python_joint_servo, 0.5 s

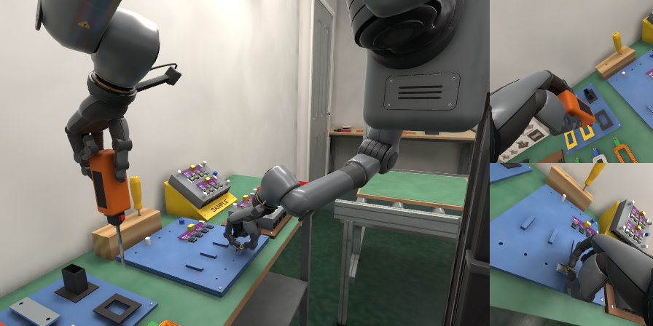R joints 11 5 -68 86 -25 -76 82, 413 89 12, 0 1 -100, 100 -10 0, 1, tips 17 32 107, 25 57 109, 6 44 66, -13 41 59. L joints 73 115 -90 115 -94 36 -152, 484 389 289, -3 -2 -100, -100 -9 3, 35, tips 15 -21 123, 26 -71 124, 6 -73 124, -14 -43 57. Torso joints 808. Base. Camera 38 665 414, 51 -82 -24, -85 -52 -2
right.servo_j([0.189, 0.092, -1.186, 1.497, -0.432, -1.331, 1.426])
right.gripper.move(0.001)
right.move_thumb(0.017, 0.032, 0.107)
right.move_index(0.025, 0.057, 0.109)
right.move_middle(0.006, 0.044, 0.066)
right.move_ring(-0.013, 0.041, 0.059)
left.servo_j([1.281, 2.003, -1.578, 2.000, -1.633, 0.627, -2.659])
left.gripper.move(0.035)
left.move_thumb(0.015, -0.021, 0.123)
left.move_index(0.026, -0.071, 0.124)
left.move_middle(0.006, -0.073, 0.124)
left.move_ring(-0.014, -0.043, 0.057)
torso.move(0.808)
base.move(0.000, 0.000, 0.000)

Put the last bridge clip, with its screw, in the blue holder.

right.servo_j([0.187, 0.093, -1.187, 1.484, -0.435, -1.318, 1.433])
right.gripper.move(0.000)
right.move_thumb(0.018, 0.035, 0.106)
right.move_index(0.025, 0.054, 0.107)
right.move_middle(0.006, 0.045, 0.065)
right.move_ring(-0.013, 0.042, 0.058)
left.servo_j([1.283, 2.005, -1.576, 2.003, -1.633, 0.630, -2.659])
left.gripper.move(0.020)
left.move_thumb(0.023, -0.072, 0.099)
left.move_index(0.024, -0.043, 0.115)
left.move_middle(0.006, -0.046, 0.113)
left.move_ring(-0.013, -0.043, 0.057)
